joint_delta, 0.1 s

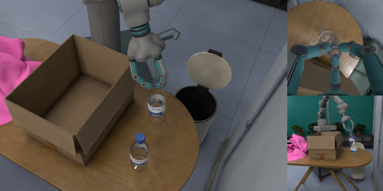R joints -6 21 19 89 18 27 27, 687 46 861, 40 18 -90, 77 -60 22, 22, tips 0 -22 179, 17 10 178, -18 11 178. Camera 1235 -194 1582, -56 20 -80, 30 95 4

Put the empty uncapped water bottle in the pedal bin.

R472440495551469510554485t500508496i492495496m510494495
